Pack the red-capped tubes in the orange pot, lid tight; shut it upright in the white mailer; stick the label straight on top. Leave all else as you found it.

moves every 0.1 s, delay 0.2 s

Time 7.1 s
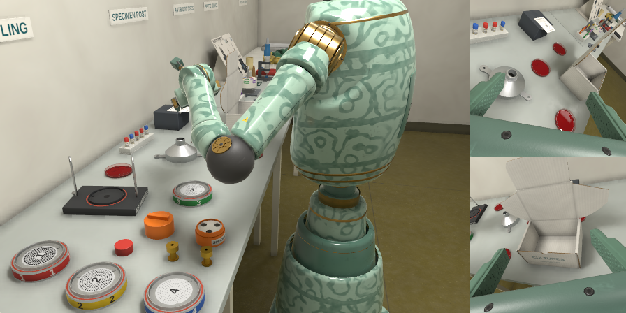C524 R558567627410543490493508599110e644583584 L471577529491545589591468525110e495575414

hold
R500497500e502496500 L500497500
R501492500e506488500 L501491500e501493500
R501485499e509479500 L501484500e503487501
R501479499e509474501 L501479499e504481501
R501474500e509472504 L501474499e503477501
R501472500e508472506 L501472500e501476501
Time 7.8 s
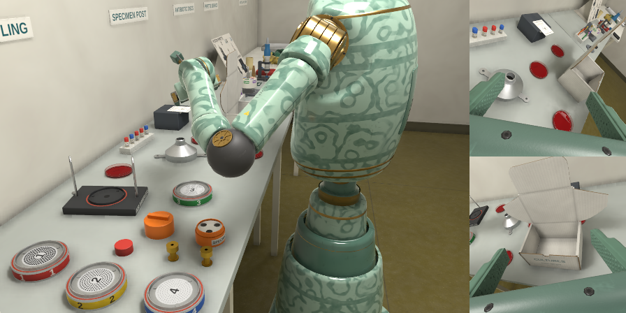C524 R558560626410543490493508599110e647575585 L471570529491545589591468525110e496570415

R500474500e507474505 L500474500e501476501
R500478500e506476503 L499478500e502478501
R500480500e505478502 L500480500e503480500
R500479500e504478502 L500479500e502479500
R500479500e504477502 L500479500e502479500
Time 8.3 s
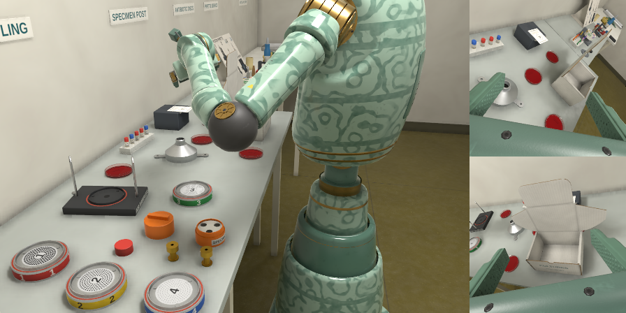C524 R558548626410543490493508599110e650563587 L471558529491545589591468525110e496559415

R500480500e504477502 L500480500e503479500
R500479500e504477502 L500480500e502479500
R499480500e505477502 L500481500e502479500
R499486500e504478499 L500486500e504482500
R500493501e503486498 Le504489500
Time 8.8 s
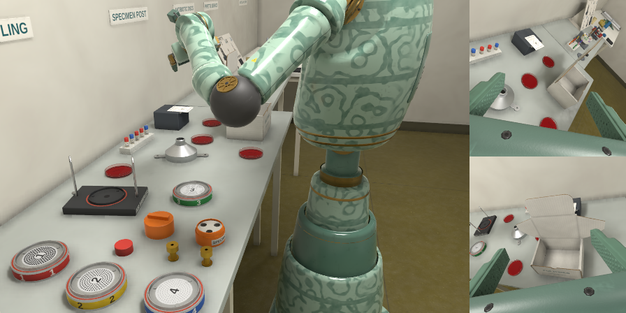C524 R558536626410543490493508599110e653548589 L471546529491545589591468525110e498545415

Re502494499
R500500500
hold
hold
hold
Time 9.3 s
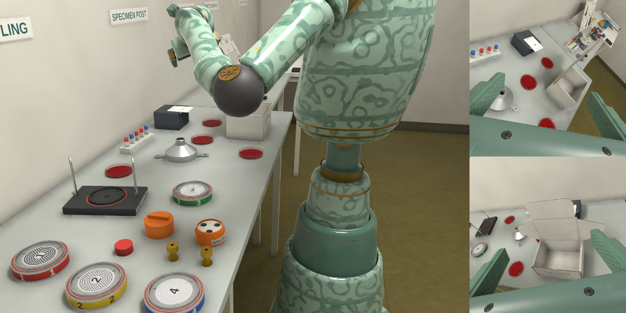C524 R558535627410543490493508599110e654544588 L471545529491545589591468525110e499543415

R499499499 L500499500
R495497497500498502500
R489495493500495506500e496504504
R484493489500493509500e494506505
R479490485500491513500e492508506
R474486481500489516500e489510509
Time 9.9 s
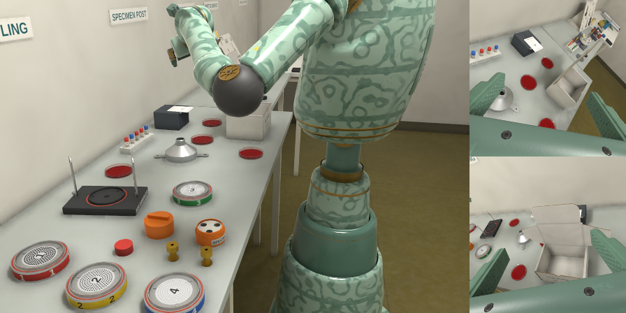C524 R553533624408536484486507599110e652546590 L471545529491545589591468525110e499543415

R470481477500488519500e487512511
R469477475498488522500e484512513
R469474474496489524500e482513513
R470472474495490524500e480513515
R471471474493492524500e477513515
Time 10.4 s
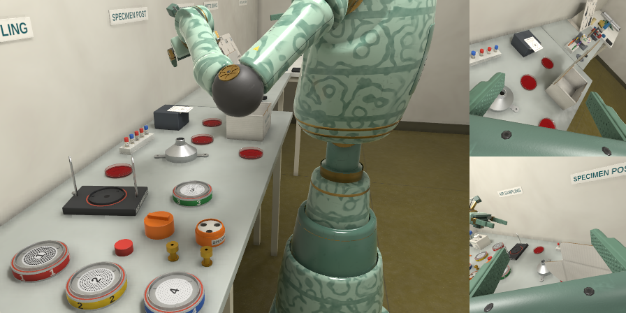C524 R539524613406504466466501594110e647550595 L471545529491545589591468525110e499543415

R472472476490494523500e476512515
R472475478488496520500e475511516
R471480480487497516500e473510517
R470487481486499510500e473508517
R468496481487500504500e474505517
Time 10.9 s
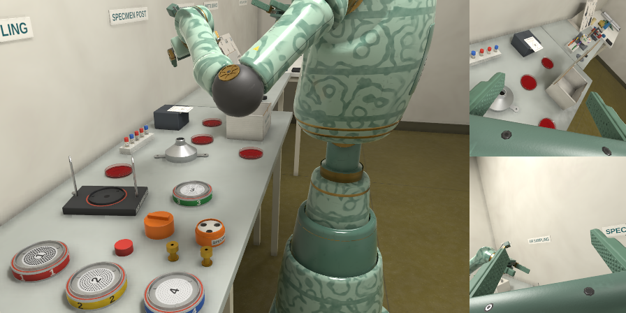C524 R521508599419457459454502589110e631558606 L471545529491545589591468525110e499543415

R466506478488500498500e474503517
R466516474491500493500e476500517
R468527469494499488500e478498517
R471535464498498483500
R477542461502497480500
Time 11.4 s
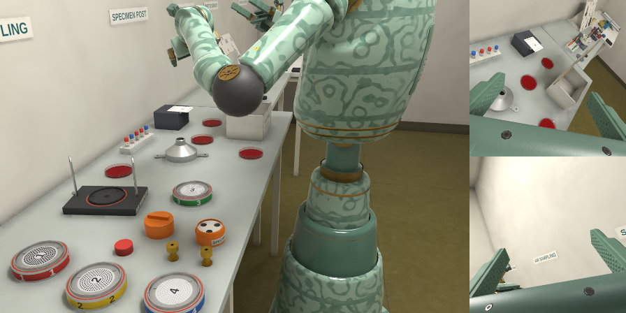C524 R505512587418453468455520587110e619560613 L471545529491545589591468525110e499543415

R484547459505495480500e482494516
R492551459508493479500e484493514
R499551461510492480500
R505549464511492482500e487491514
R510545469511491483500e488492512
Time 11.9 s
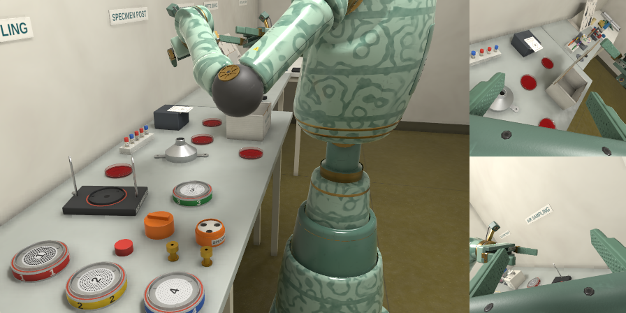C524 R496536565410487458456529585110e609559620 L471545529491545589591468525110e499543415

R513540475510491485500e491492511
R514533480509492488500e492493509
R512525485508494491500e493495507
R509517490505495494500e495496505
R505509494503497496500
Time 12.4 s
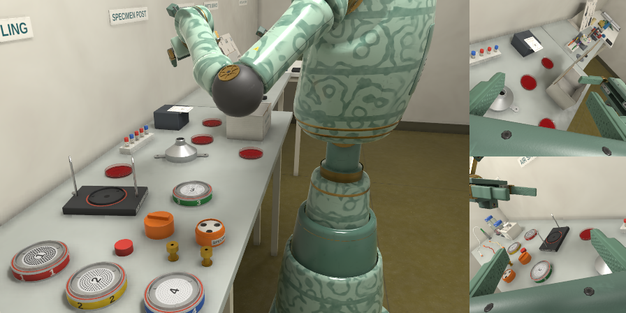C524 R502559550418520446451526583110e603555625 L471545529491545589591468525110e499543415

R502503498
hold
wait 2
L502499501501501500500
L505498503503503501500
L508496506507505502500e503503500
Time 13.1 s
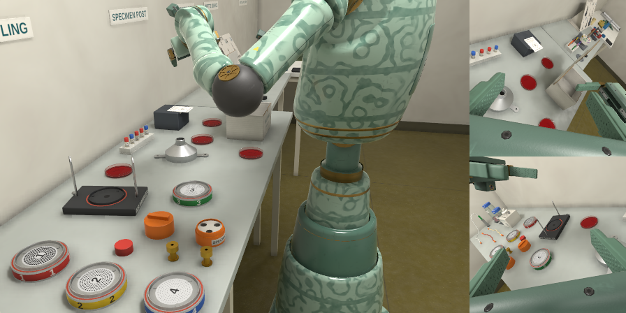C524 R504562549421524444450525583110e603555626 L471545529491545589591468525110e499543415

L510494509510506502500e505504499
L511491510513506503500e506506500
L510488510517506504500e508508500
L506487508520503504500e510510499
L499485506522498504500e512511499
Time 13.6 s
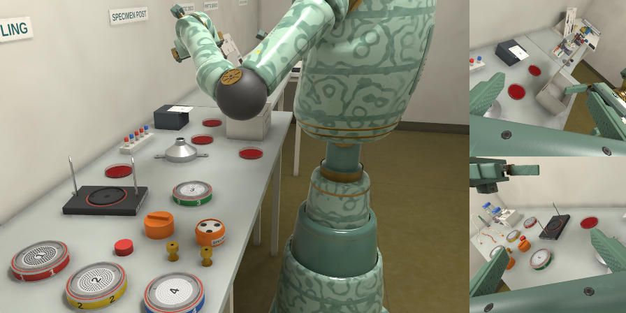C524 R504562549421524444450525583110e603554626 L476541533499528596594469510110e502546415

L491487502522492504500e514512500
L481493498520486503500e515513500
L471502492516480502500e516513500
L463514486510475500500e517512499
L460528480503471498500
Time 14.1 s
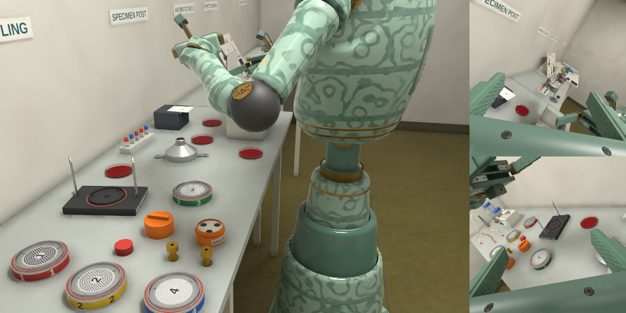C524 R504562549421524444450525583110e603554626 L471536534485490598595472512110e509552415

L462543475495469496500e518511498
L467555471488470494500e517509498
L475566468481474492500e517508498
L486571467477478490500e516507498
L497571468476483489500e515506498
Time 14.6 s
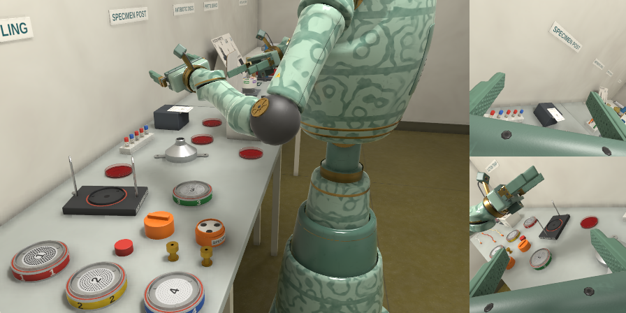C524 R504562549421524444450525583110e603555626 L453554523440495580578471556110e517557414

L505566470476488488500e513505499
L511558473477492488500e511504499
L514547478480495490500e509503500
L513535483485497492500e506502500
L510523489490498494500e504501500
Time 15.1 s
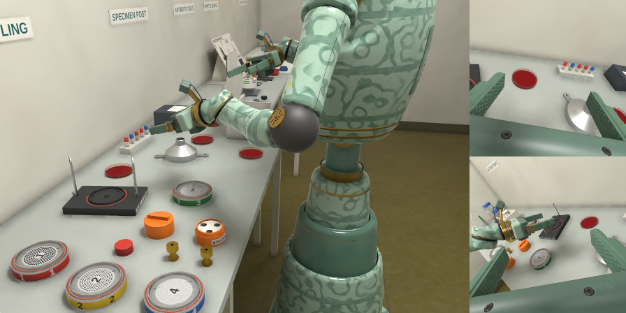C524 R504562549421524444450525583110e602555626 L452590506424538553554491584110e525560413

L505511494495499496500e502501500
hold
L500500500
hold
hold
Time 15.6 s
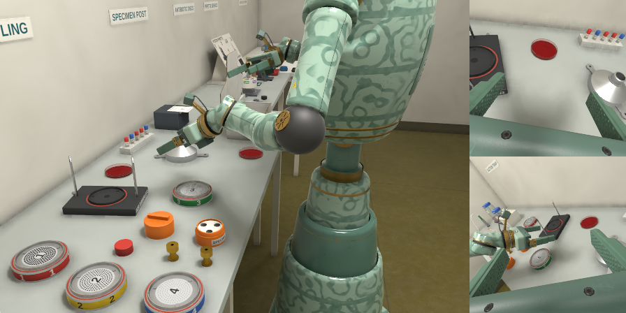C524 R504562549421524444450525583110e603554626 L456601501427553543551500586110e527561413

B500501502
B500503508
B500505518
B500509528
B499512538
B499515547
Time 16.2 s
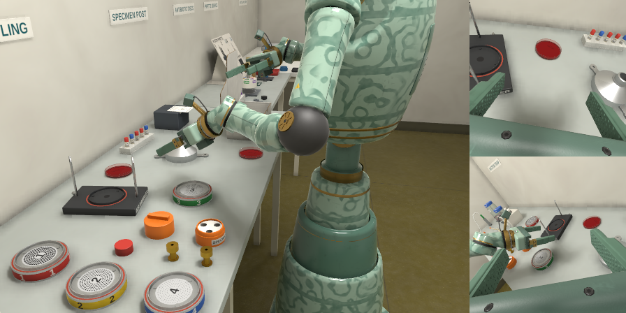C524 R502562545423524441446525581110e596554625 L456601495426553540548500588110e531561409

B499517555
B499519562
B498521568
B498523573
B498524576
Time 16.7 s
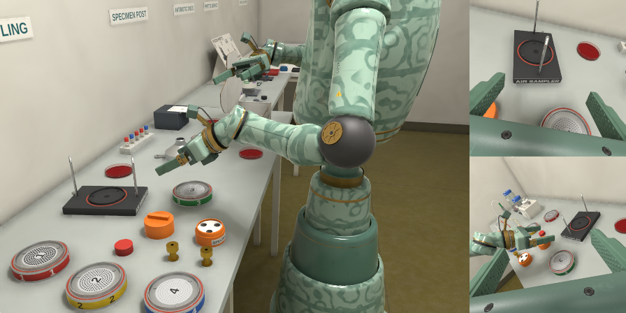C524 R494562520436524427431525568110e569554616 L459601462419553525529500596110e552561391

B498525579
B498525580
B498525579
B498524577
B498524574
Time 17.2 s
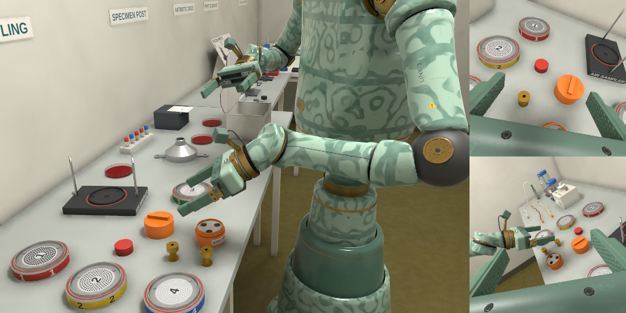C524 R492562485458524413416525548110e541554600 L474601420415553503503500600110e579561377

B498522570
B498520565
B499518559
B499516551
B499514543
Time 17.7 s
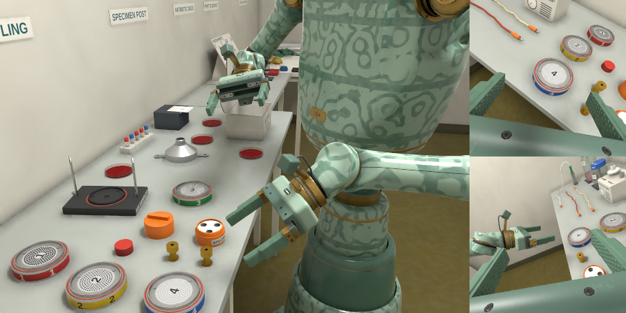C524 R501562447485524404405525521110e513554570 L503601380418553478473499596110e618561370

B500511533
B500507523
B500504513
hold
hold
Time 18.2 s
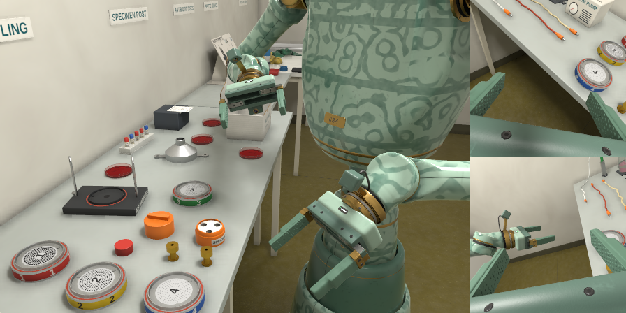C524 R509562432498525403404525508110e505555557 L519601365422553467461499592110e632561370

hold
hold
R484508520502508499493
R467517541504516498486
R461521550505519498500
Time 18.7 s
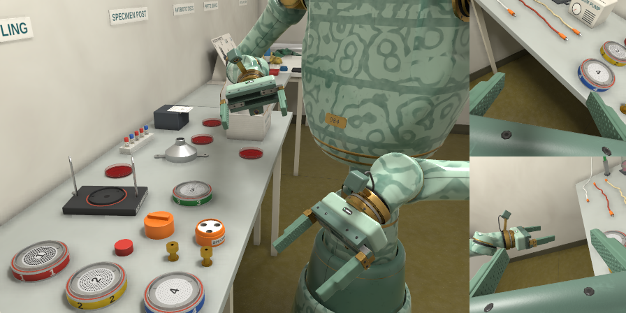C524 R508562432497525403404525509110e507553560 L520601365422553467460500592110e632561370

R461521550505520498493e539487533
R461521549505520498500e541490527
R461521550505520499492e539491521
R461521550505520499500e537493515
R460521551505521498493e534496509
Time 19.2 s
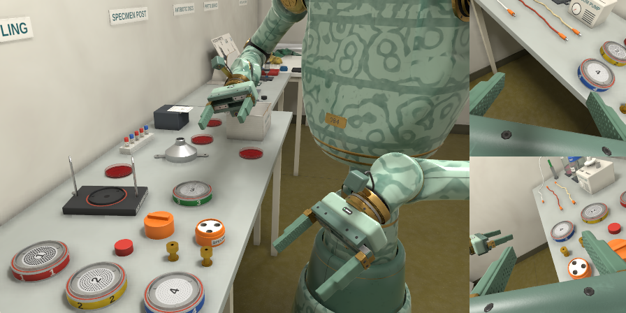C524 R487573459466534413414527544081e525545577 L520601365422553467460500592110e632561370

R460521552505521498500e531500505
R461521552505520498493e527503502
R462521552506520498500
R462521553506521498493
R462521553505521498500
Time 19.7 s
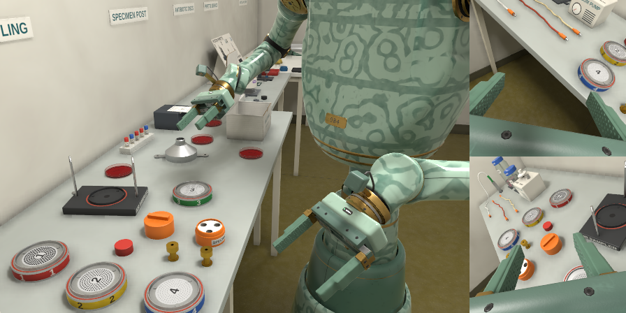C524 R466584486439543434437524574067e539544580 L520601365422553467460500592110e632561370

R462521553505521498493
R463520553505521498500
R463520554505520498493e502516487
R464520554505520498500
R465520553506521498492
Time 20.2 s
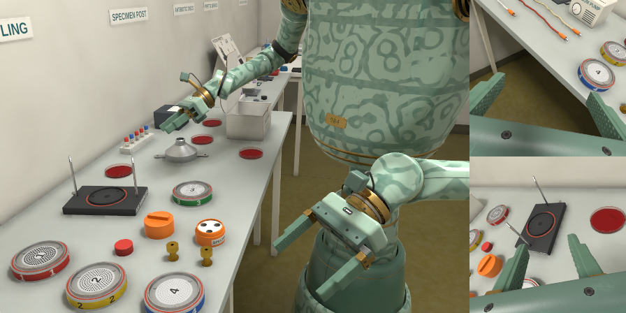C524 R446596514422551464469517593046e543549576 L520601365422553467460500592110e632561370

R465520553506521498500
R465520554505520498493
R465520554505520498500e479517479
R466520553505520497493e476518476
R467520553505521497500e470515474
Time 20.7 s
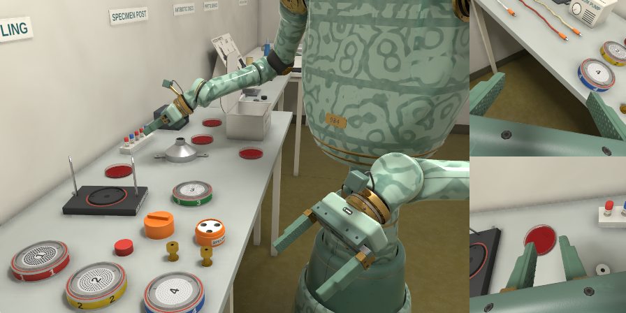C524 R426607543417556499505508600031e535558568 L520601365422553467460500592110e632561370

R470519549505519498500e468511475
R482511529503512499500
R495504510501505499500
hold
hold
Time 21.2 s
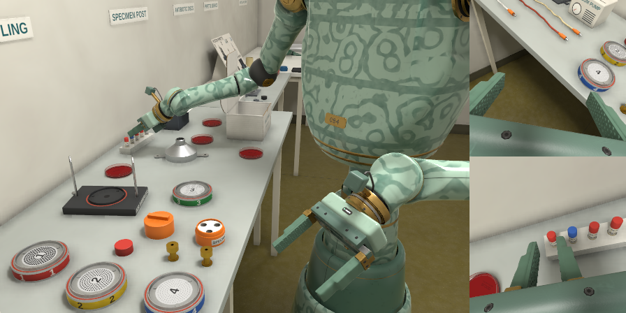C524 R412615564422557526532501595024e523562559 L519601365422553467460500592110e632561370

R496505502
R490511504
R485515506
R482516506
R487511504
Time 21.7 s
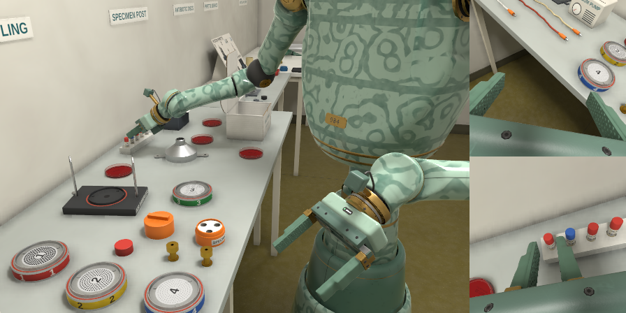C524 R409618566423557527533500594024e518562556 L520601365422553467460500592110e632561370

R494504502500500500488
hold
hold
hold
hold
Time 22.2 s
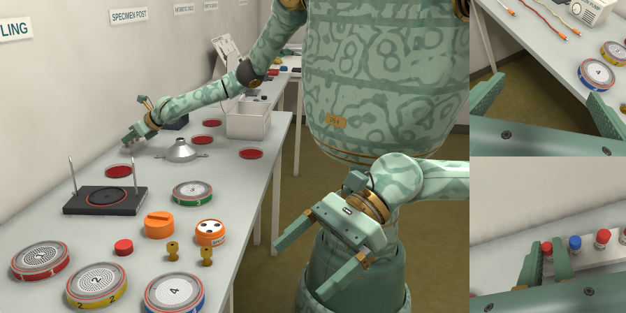C524 R405622568423557527533500594014e513562553 L520601365422553467460500592110e632561370

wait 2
R500498500
R500493500
R501479500
R503467496500499500500
R512471477500492500500e520495519
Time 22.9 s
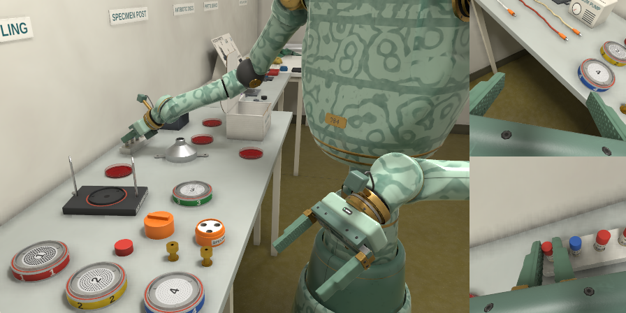C524 R405620568423557527534500594014e514560556 L519601365422553467460500592110e632561370

R523482457501485500500
R528490448501482500500
R530493445500481500500
R530494444500480501500e520495512
R530495443500480500500e516496509
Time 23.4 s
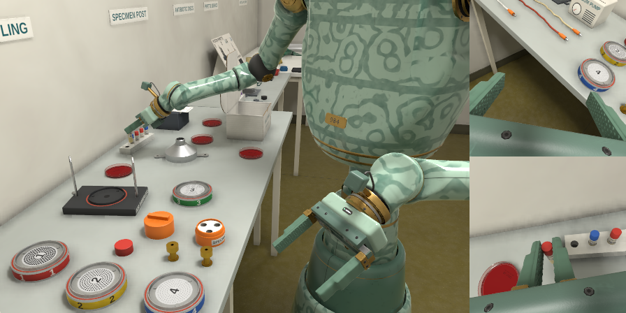C524 R415608549419558511513499599014e526558566 L520601365422553467460500592110e632561370

R531495443500480500500
R531495443500480500500
R532496443499480500500
R532498444499481500500
R532500444500481500500e498500500
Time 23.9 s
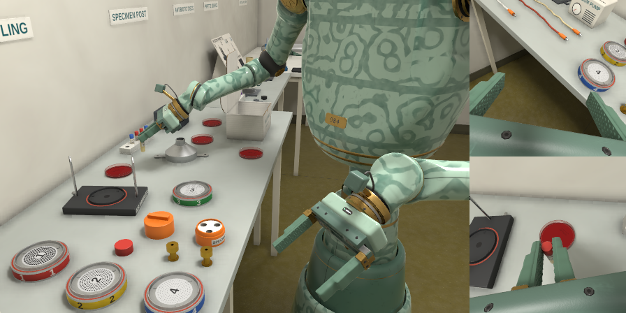C524 R432605519420558481477499597014e532555570 L520601365422553467460500592110e632561370

R532501444500480500500e495501498
R533503444500480500500e491501496
R533504444500480500500e488502494
R533505444500480500500e485504491
R534506445500480500500e483506489
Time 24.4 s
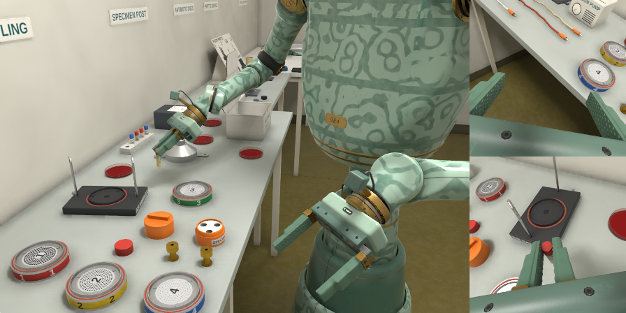C524 R449606489432558455445500583014e529556568 L520601365422553467460500592110e632560370

R534506445500480500500e481507486
R534506445499480500500
R534505445499480500500
R533506447500482500500
R529510453500486500500e488513473
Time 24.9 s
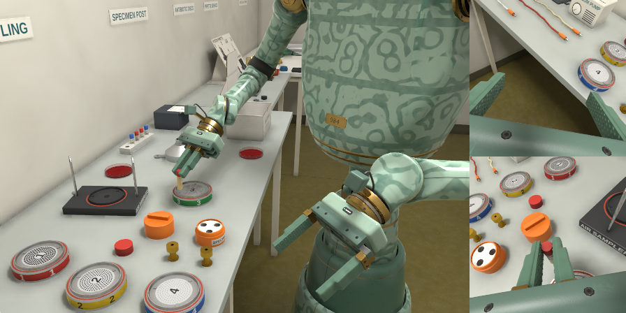C524 R468609459452557433419500558014e519560560 L520601365422553467460500592110e632561370

R523513463500491500500e497515474
R514508478500495499500e500509483
R505502493e499502494
Re498500499
R500500500
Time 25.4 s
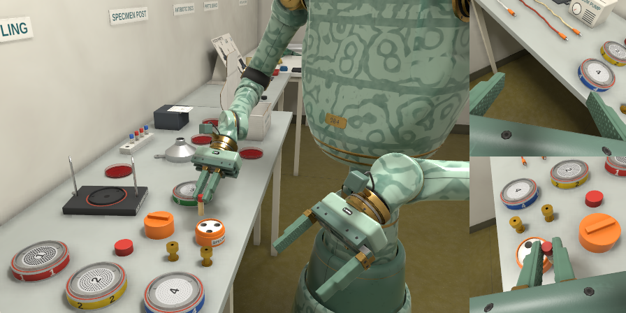C524 R480613441465557426409500542014e517565549 L520601365422553467460500592110e632561370

hold
hold
hold
R501500498500499500500
R505500486500494501500
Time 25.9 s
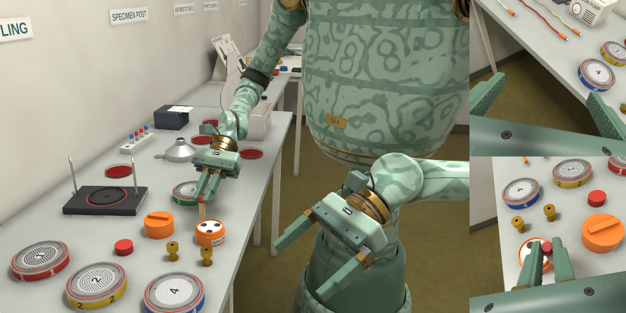C524 R480613440466557426409500542014e516565549 L520601365422553467460500592110e632561370

R509500472500488501500
R511502468500486500500e466492478
R509506473500488499500e468491479
R505508485500493499500e481494486
R503509495500497500500e492497493
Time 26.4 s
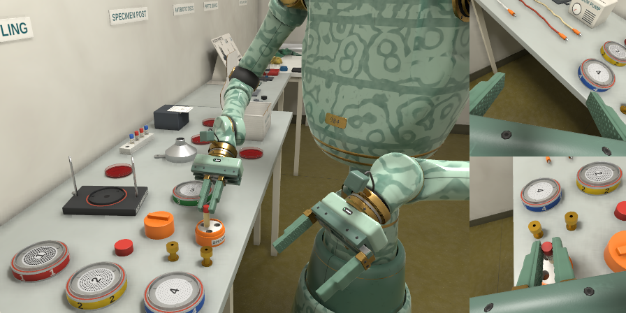C524 R484614429478557421404500527014e507564543 L520601365422553467460500592110e632561370

R502515500e498500495
R501521501
R500515501
R500505500
hold
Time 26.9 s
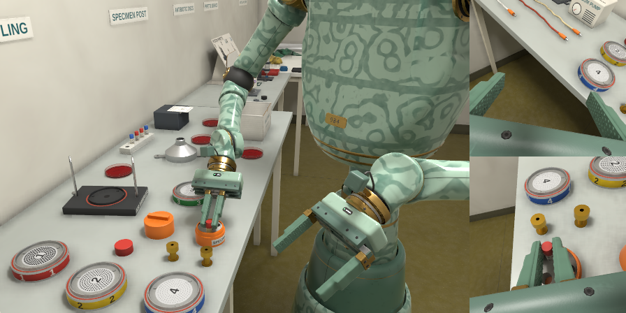C524 R485622427482557420403500522014e503564537 L520601365422553467460500592110e632561370

hold
R500500500500500500500
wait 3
R500500500500500500507
hold
hold
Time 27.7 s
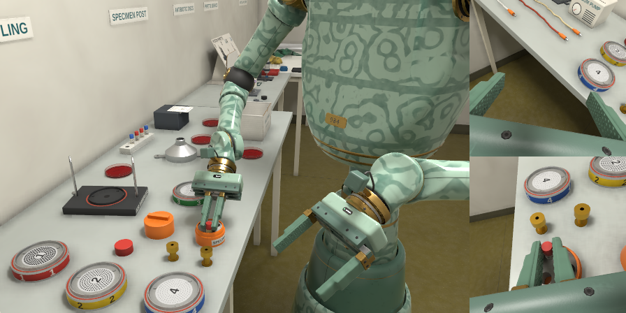C524 R485622427482557420402500522017e503564537 L520601365422553467460500592110e632561370

hold
hold
R500499500
R500497501501500500500
R499484508501502500500
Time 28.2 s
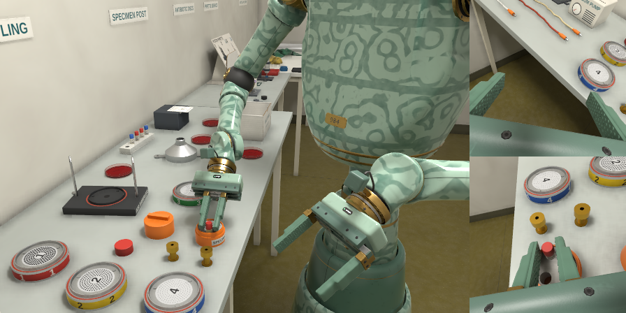C524 R485623427482557420402500522021e503564537 L520601365422553467460500592110e632561370

R497469518500504500500
R488475535500510500500
R477490550500518500500
R472499558499522500500e536499537
R470501560499523500500e539498533
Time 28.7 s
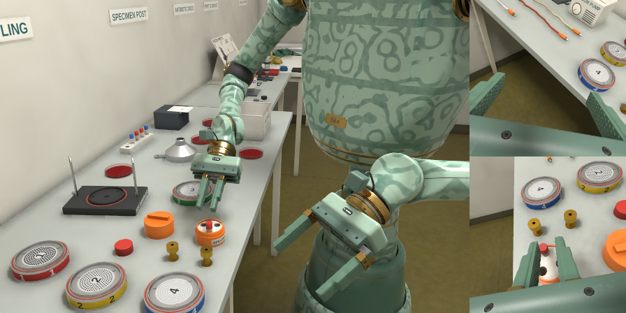C524 R481613438473558423406500533021e507560551 L520601365422553467460500592110e632561370

R470501561500523500500e538497528
R471501562500523500500e536497523
R471502562500523500500e535497519
R471502562500523500500e533498513
R472502563500523501500
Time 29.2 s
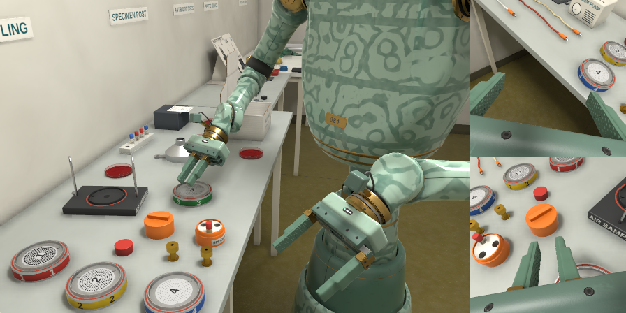C524 R466613467447557438425501566021e522558564 L520601365422553467460500592110e632561370

R472502564500523501500
R473501563500523500500
R473501563500524500503
R474502563501524500500e517506496
R474501564501523500500e512507494
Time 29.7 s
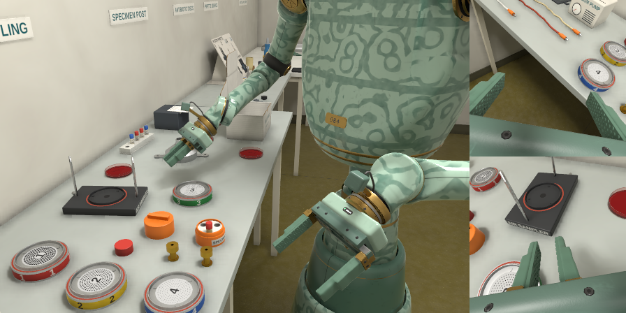C524 R449613503425557468461501592021e538556570 L520601365422553467460500592110e632561370

R475502564500523500500
R475502564500524500500
R475502564500524500500
R476501564500523500500
R477501563500523500500e487508489
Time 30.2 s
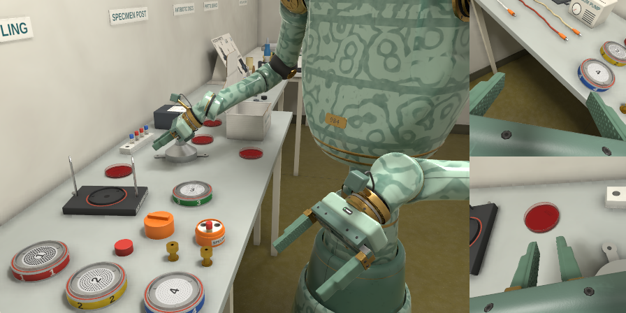C524 R435614537418557502503500600024e540559567 L520601365422553467460500592110e632561370

R477501563500524500500e482508487
R478502563500524499500e476507486
R479502561500523499500e472504487
R487502541500515500500e479502490
R496500517500506500500e492501495
